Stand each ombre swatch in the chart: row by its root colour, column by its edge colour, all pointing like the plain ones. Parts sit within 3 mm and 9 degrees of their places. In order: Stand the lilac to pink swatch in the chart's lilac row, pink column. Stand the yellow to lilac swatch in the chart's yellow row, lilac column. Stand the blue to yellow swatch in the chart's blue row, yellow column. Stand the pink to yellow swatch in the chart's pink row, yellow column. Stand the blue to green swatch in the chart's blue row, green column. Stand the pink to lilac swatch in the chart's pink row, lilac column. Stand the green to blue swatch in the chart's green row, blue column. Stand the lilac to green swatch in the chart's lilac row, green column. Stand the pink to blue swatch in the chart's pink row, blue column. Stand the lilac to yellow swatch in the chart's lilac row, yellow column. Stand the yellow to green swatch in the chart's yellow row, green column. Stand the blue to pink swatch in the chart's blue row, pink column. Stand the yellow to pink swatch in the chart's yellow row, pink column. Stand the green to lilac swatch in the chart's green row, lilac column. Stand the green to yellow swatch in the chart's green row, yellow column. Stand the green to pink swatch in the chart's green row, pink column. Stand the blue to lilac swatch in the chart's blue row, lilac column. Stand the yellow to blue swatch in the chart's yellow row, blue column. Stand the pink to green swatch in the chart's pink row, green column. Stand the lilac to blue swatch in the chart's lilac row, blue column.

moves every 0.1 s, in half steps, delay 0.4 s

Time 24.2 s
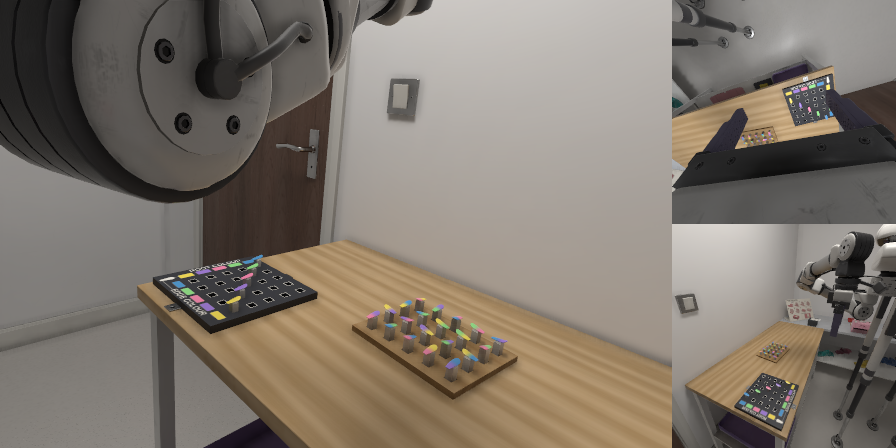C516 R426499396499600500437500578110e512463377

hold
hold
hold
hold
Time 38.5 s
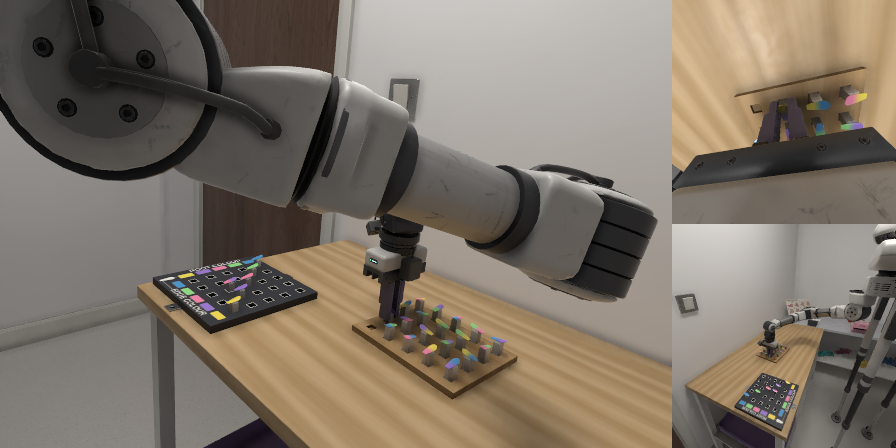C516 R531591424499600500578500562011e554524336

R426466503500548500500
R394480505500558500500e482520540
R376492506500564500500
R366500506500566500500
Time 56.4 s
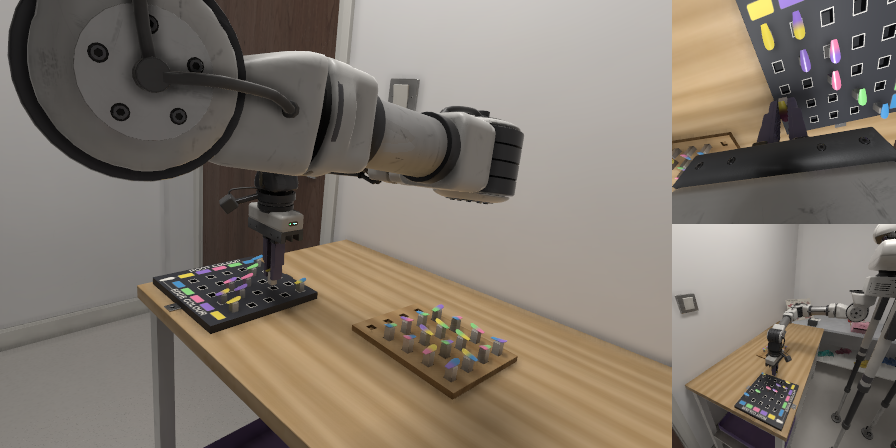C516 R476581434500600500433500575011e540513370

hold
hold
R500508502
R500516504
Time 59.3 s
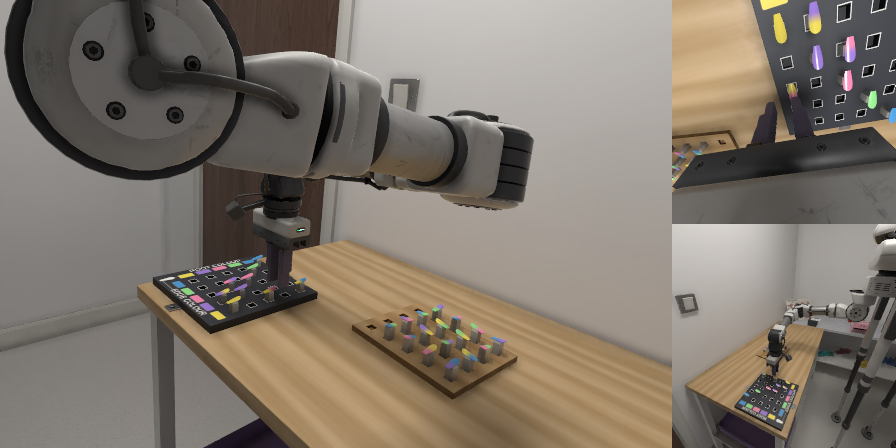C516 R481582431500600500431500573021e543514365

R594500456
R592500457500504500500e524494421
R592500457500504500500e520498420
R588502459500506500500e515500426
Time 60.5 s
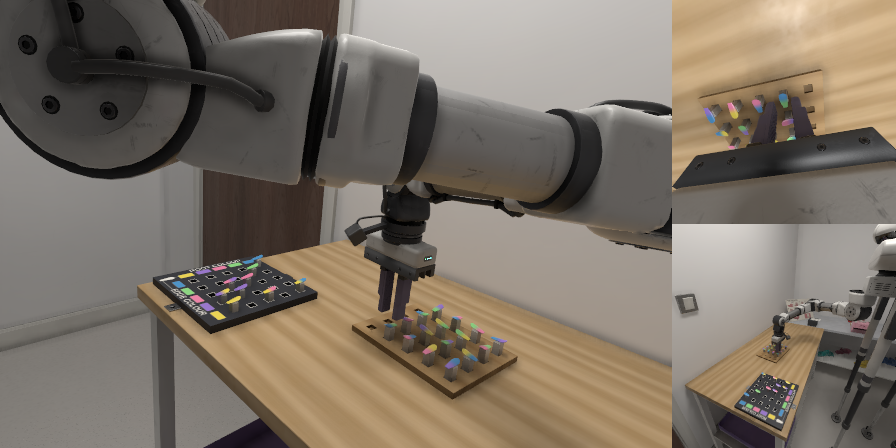C516 R529582409499600500438499578021e559510324

hold
R500522502
R500542502
R500544502
R500530500
R500514500
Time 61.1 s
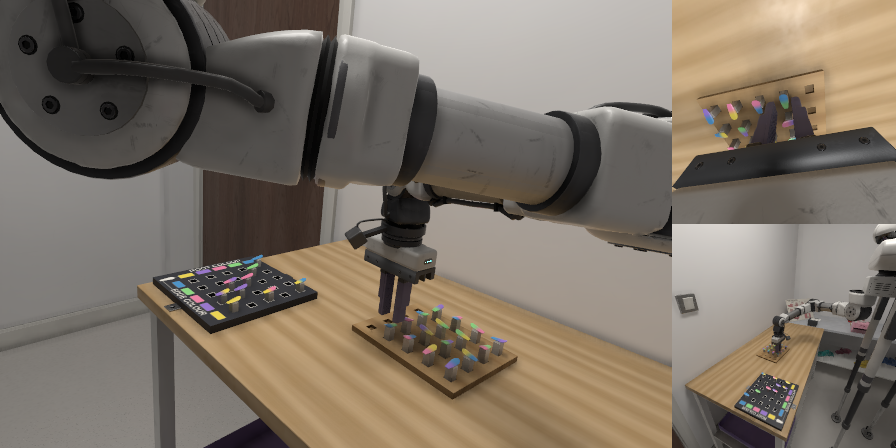C516 R529583409500600500438499578021e559510324

R500506500
hold
R500500500500500500487
hold
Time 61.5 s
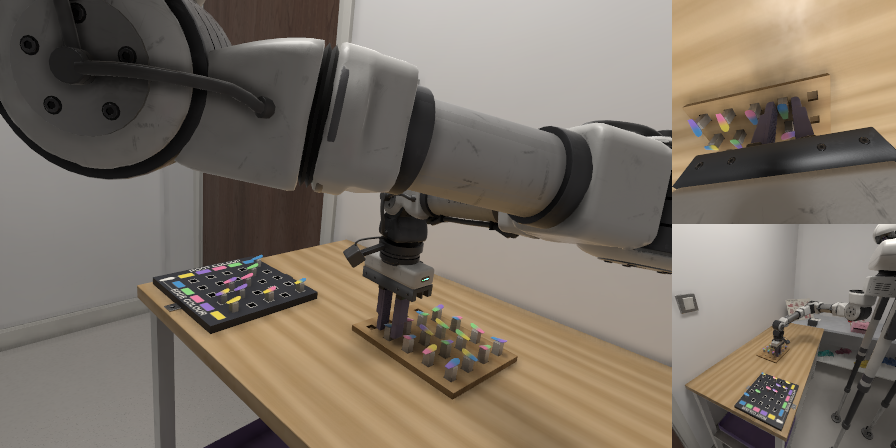C516 R529591409500600500438500578021e558514325

hold
hold
hold
hold
hold
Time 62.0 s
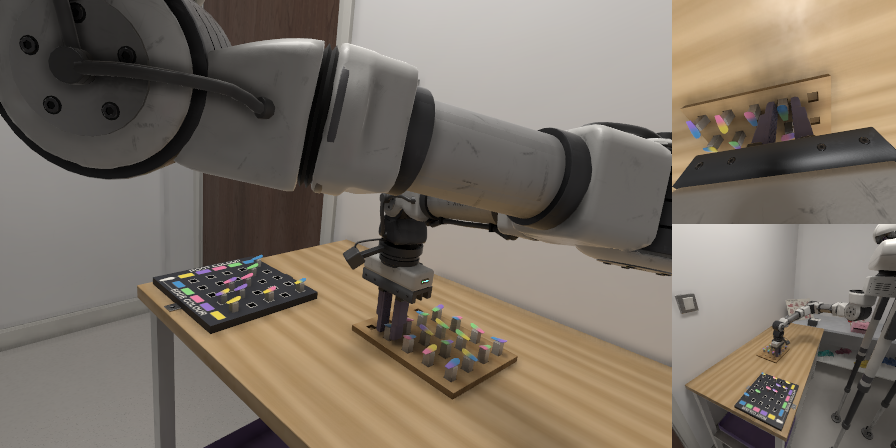C516 R529591409500600500438499578014e558514325

hold
R500484500
R498468500500502500500
R495452507500514500500
R485448516500532500500
R467452533500556500500
R447464552500576500500e488502563
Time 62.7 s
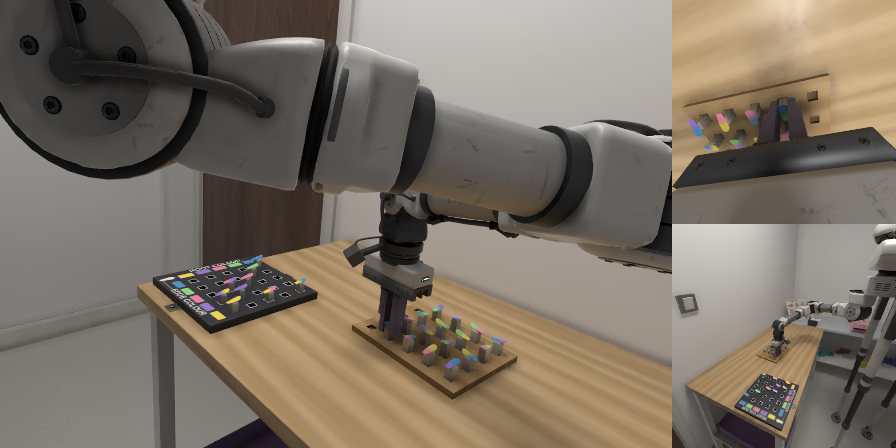C516 R529589409500600500438500578011e558514325

R434480563500592500500e480516580
R429492570500600500500e474522585
R429498572500604500500e469520588
R427500572500606500500e463520588
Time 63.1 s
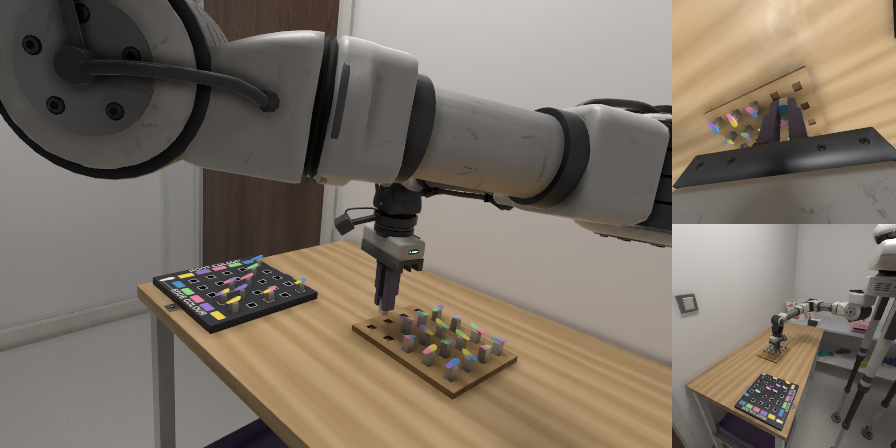C516 R525580414500600500462499592011e558510328

R427500572502606500500e458520585
R427500570502604498500
R429500570502604500500
R429498572502604500500
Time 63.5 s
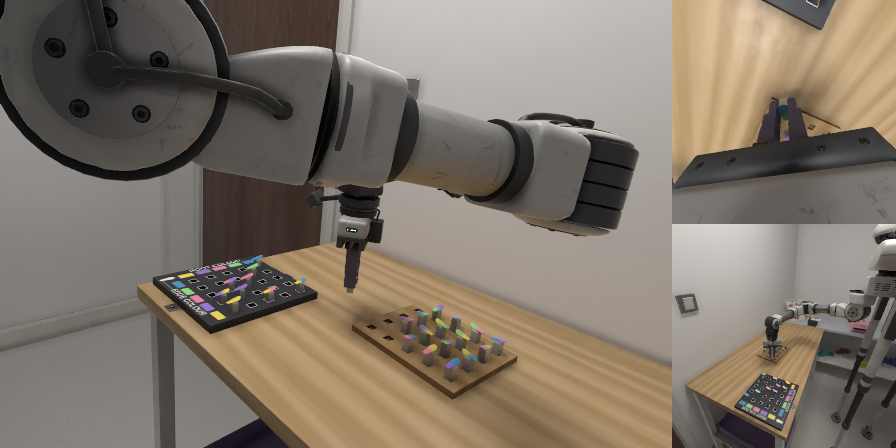C516 R511578428499600500530501596011e553513345

R429500572502606500500
R427500570502606500500
R427500570502604500500
R429498572502604500500
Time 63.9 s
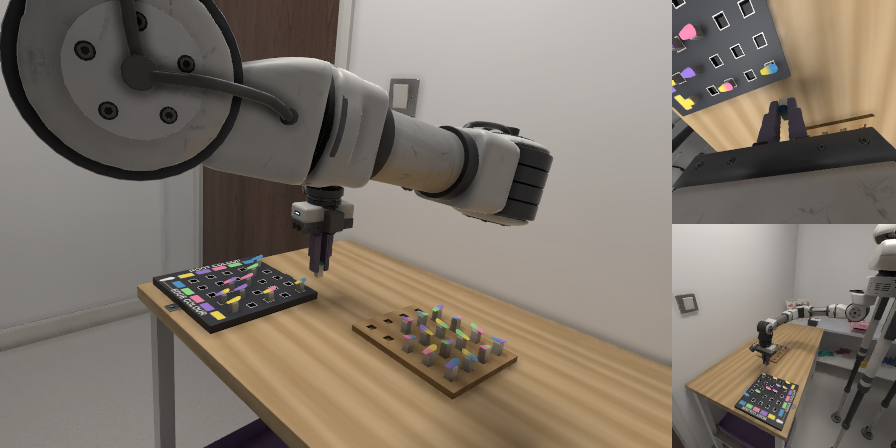C516 R496578442500600500586500552011e544517362

R431502569502598500500e424512560
R438506561502590500500
R454518543502568500500
R475526527502544500500
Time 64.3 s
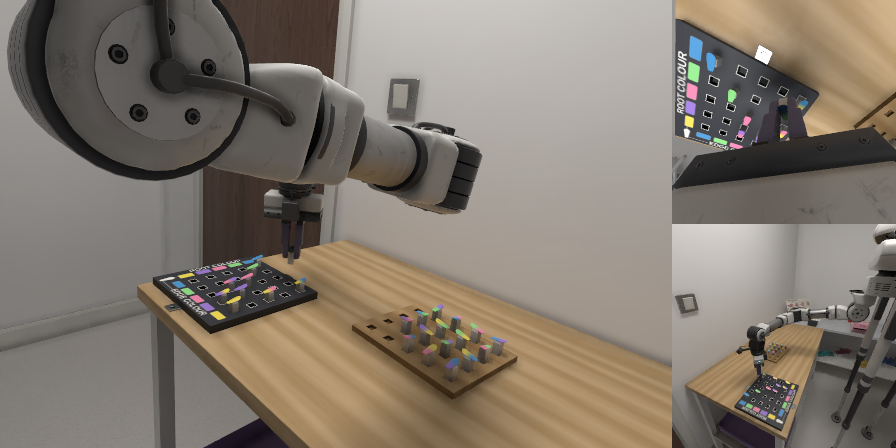C516 R481578456500600499598500481011e531518378

R491534511502520500500
R496532502
R500522500
R500508500500500500500
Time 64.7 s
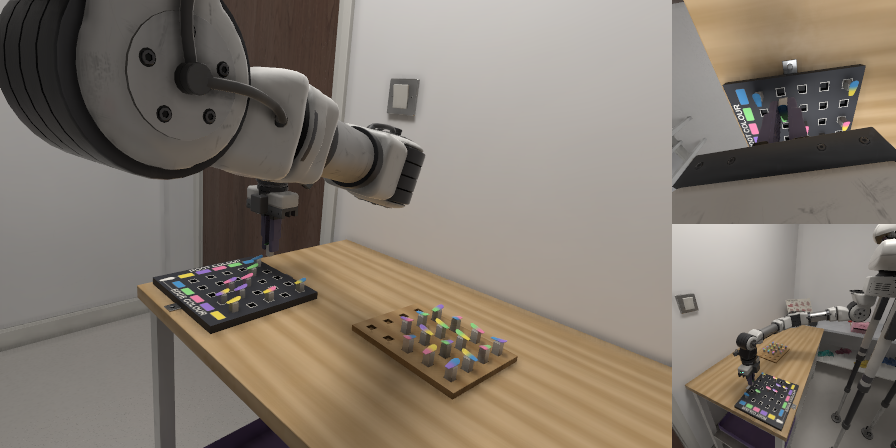C516 R470580467500600500573500432011e517520388

hold
hold
hold
R502508498
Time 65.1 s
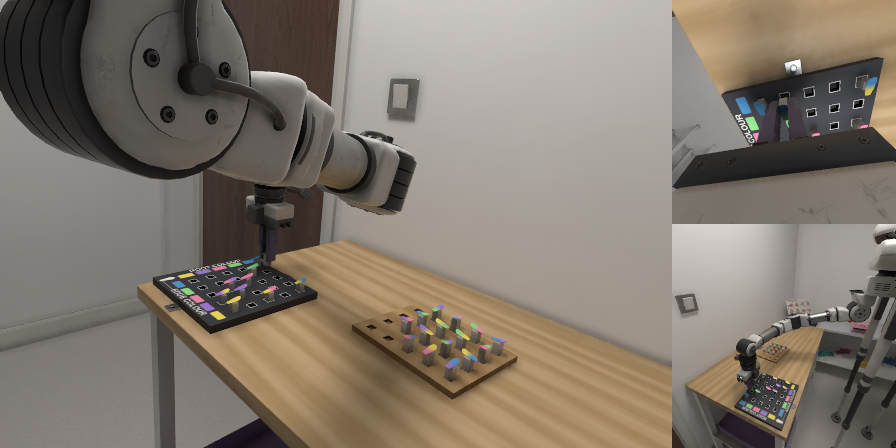C516 R469586467500600500569500428011e514523389

R502518496
R502522496
R500520498
R500518500
R500518500
hold
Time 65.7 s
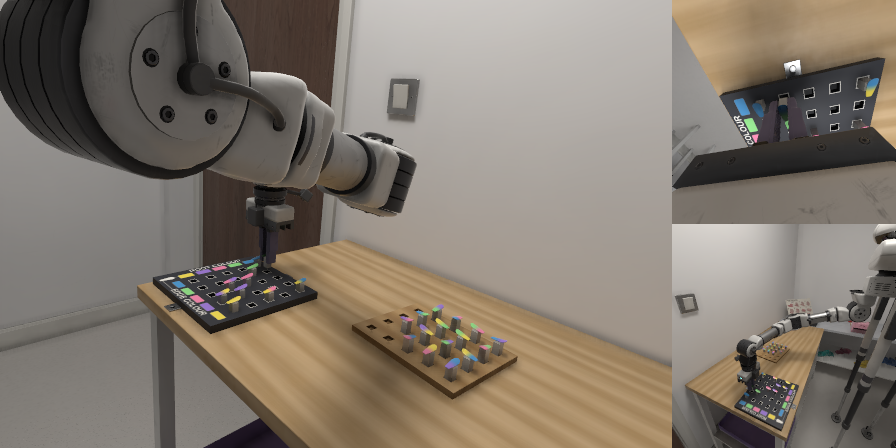C516 R469587467500600500569500428011e514524389

R500504500
hold
hold
R500500500500500500510
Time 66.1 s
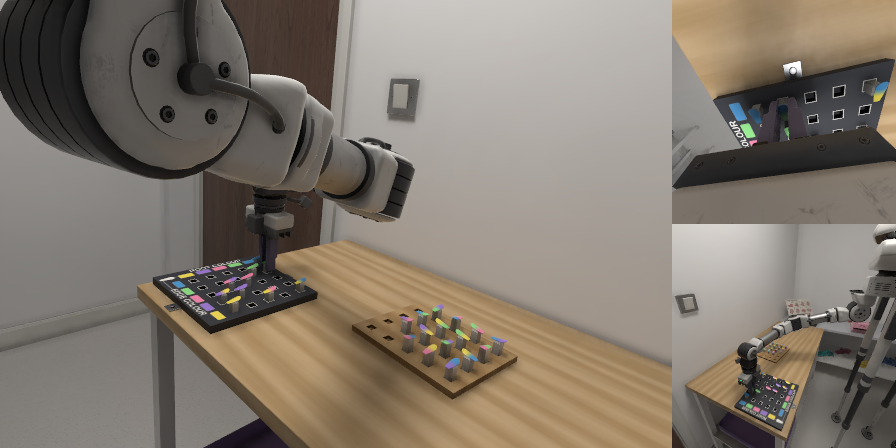C516 R469591467500600500569500428011e514525388

hold
hold
hold
hold
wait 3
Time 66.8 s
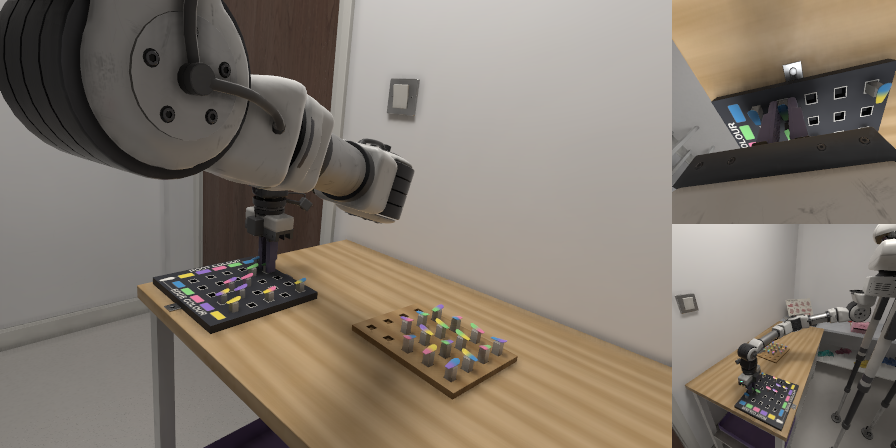C516 R469592467500600500569500428019e514526388

R500480500
R502460498
R511452493500492500500
R524460481500480500500
R551470463500466500500
R575480444498456500500
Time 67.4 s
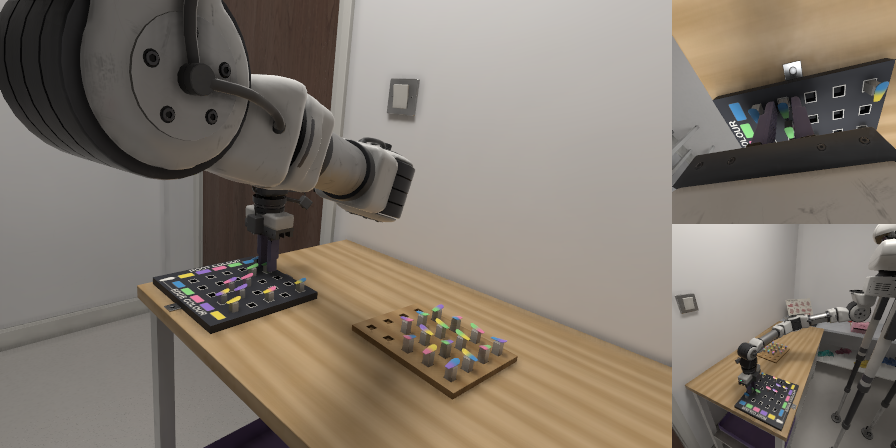C516 R469589467500600500569500428021e514525388

R588492433498450500500
R590498433498446500500
R590500433498444500500e571504423
R592500432498444500500
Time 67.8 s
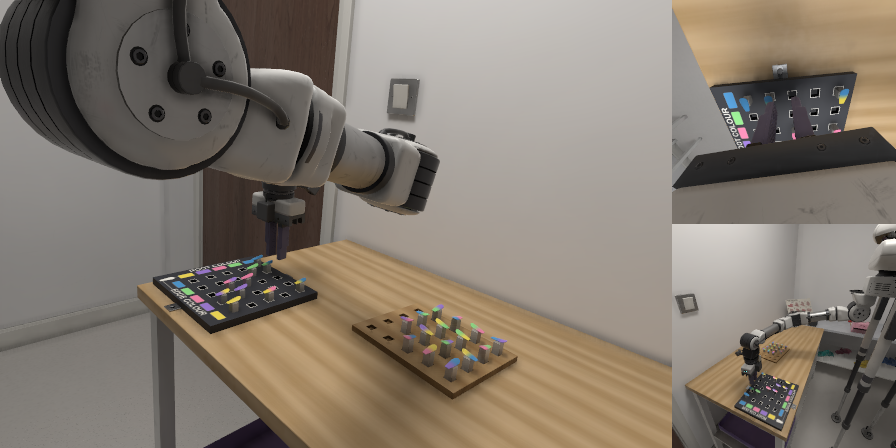C516 R476581462500600501580500440021e521521385

R591500430498444500500
R591500430498444500500
R590502433498444500500
R590502433500444500500
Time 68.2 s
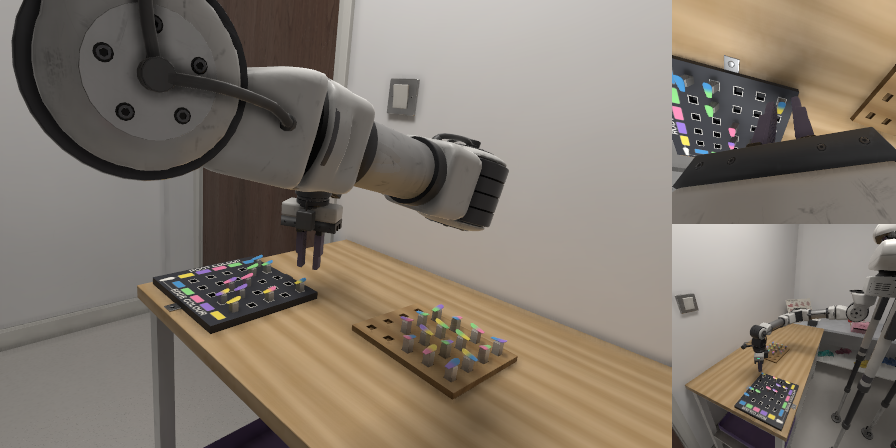C516 R494581448500600500597500474021e537521371

R590502433500444500500
R590500433498444500500e534488414
R588500435498446500500e526490419
R582502439498450500500e521490426
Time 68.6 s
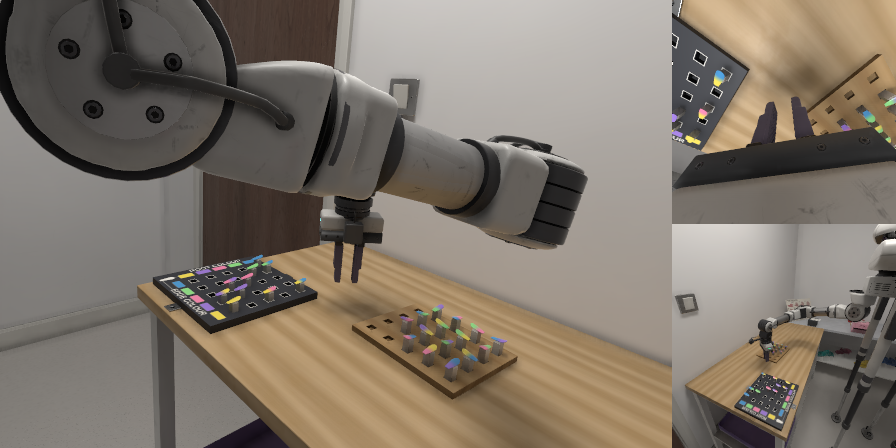C516 R513581435500600500599500513021e548519354

R560504456500462500500
R537510472500476498500
R515512488500488498500
R506512497
